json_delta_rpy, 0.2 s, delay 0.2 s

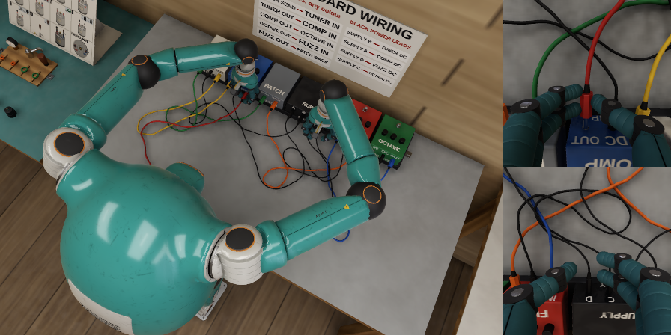R 533 -237 933, 0 0 -100, -8 100 0, 22, tips 0 -20 145, 12 19 146, -12 19 146. L 572 52 879, 0 0 -100, 2 100 0, 8, tips 0 12 145, 12 -13 146, -12 -13 146. Base. Camera -134 -320 2087, 37 17 -91, 49 -87 4

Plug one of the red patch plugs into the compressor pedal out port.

{"right": {"grip": 0.18}, "left": {"position": {"x": 8.3, "y": -0.1, "z": 0.5}, "grip": 0.00, "thumb": {"thumb_x": 0.0, "thumb_y": -3.5, "thumb_z": -1.5}, "index": {"index_x": 0.0, "index_y": 3.7, "index_z": -2.3}, "middle": {"middle_x": 0.0, "middle_y": 3.4, "middle_z": -1.6}}}
